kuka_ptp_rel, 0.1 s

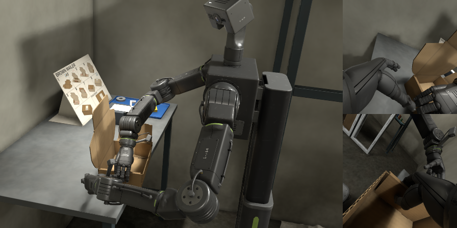R joints 60 18 -92 96 71 -46 -18, 389 99 908, 0 0 -100, -6 100 0, 12, tips 14 34 100, 17 57 104, 3 59 104, -11 65 102, -23 72 93. L joints 1 57 -23 103 112 -32 16, 455 205 965, -7 -92 -38, -98 -1 20, 81, tips 12 11 103, 20 -89 104, 6 -89 106, -9 -34 56, -18 -33 50. Torso joints 830. Base. Camera 82 1271 1699, 12 -91 -39, -98 -16 7

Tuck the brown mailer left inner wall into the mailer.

R: PTP_REL {A1 -0.21, A2 -0.47, A3 -0.07, A4 -0.60, A5 -0.10, A6 0.15, A7 -0.10}
R: GRIP(0.0)
R: SET_thumb({thumb_x -0.2, thumb_y -2.3, thumb_z 0.1})
R: SET_middle({middle_x 0.0, middle_y 0.9, middle_z 0.5})
R: SET_little({little_x -0.1, little_y 1.3, little_z 0.0})
L: PTP_REL {A1 0.03, A2 -0.02, A3 0.00, A4 -0.05, A5 0.01, A6 -0.04, A7 -0.01}
